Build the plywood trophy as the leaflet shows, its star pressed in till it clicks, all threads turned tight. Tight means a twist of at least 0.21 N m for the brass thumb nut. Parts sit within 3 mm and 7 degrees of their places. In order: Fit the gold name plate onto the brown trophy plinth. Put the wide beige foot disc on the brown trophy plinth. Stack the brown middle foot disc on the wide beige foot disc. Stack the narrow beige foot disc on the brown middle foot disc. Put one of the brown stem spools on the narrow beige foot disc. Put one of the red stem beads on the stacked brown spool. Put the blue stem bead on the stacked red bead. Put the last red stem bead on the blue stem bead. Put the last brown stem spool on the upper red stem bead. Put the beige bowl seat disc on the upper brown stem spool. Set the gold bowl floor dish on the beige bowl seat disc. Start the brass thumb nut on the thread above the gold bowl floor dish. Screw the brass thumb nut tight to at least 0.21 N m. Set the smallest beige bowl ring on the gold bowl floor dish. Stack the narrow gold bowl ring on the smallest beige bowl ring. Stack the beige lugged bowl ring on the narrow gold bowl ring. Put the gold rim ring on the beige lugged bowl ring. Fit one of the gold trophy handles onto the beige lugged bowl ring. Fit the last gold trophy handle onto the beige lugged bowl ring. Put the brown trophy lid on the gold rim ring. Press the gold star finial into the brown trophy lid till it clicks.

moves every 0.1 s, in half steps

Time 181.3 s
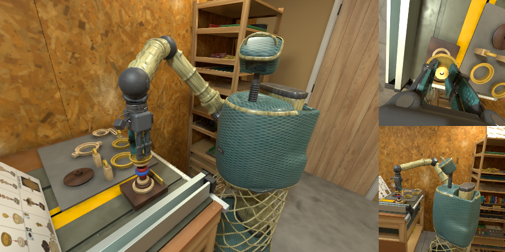C525 R457587378499600502432498573027e467505495

R498504502502548502500
R498504502500540502500
R498504502500530502500
hold
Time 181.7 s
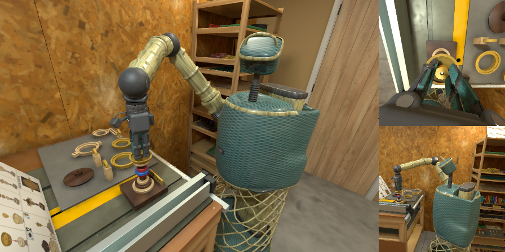C525 R457587378499600502453498588027e471502494

hold
R500502500
R500500500502506500515
R498498500
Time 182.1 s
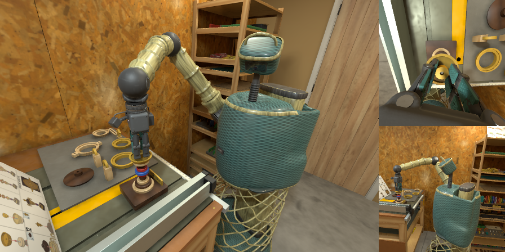C525 R457587378500600502456498590027e472501493

hold
hold
R502500500
hold
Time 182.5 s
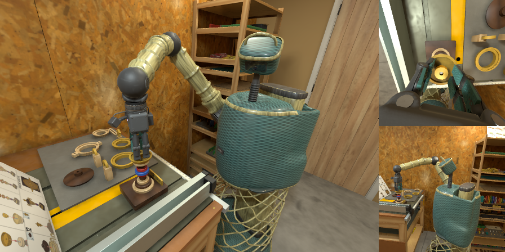C525 R457587378499600502457497590042e472501493

hold
hold
R500488500
R498476502e500496508
R488472516e497498522
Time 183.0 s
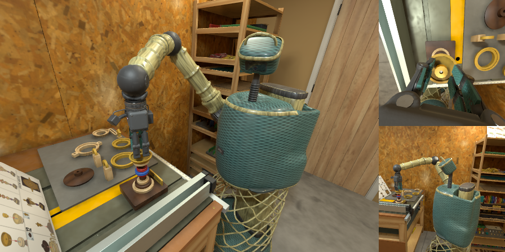C525 R457585379499600502457497590042e472501494

R472478535500502500500e494500536
R453492555500506500500e490502553
R441504573500510500540e486506564
R433512579500514500540e484508570
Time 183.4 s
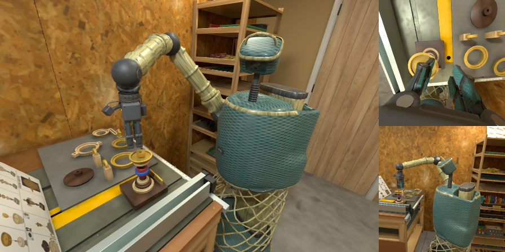C525 R449582388499600502460498592042e470501505

R431516581500516500540e485510568
R433520581500518500540e485512566
R433522579500518500500e488514563
R433522579500518500500e491514559
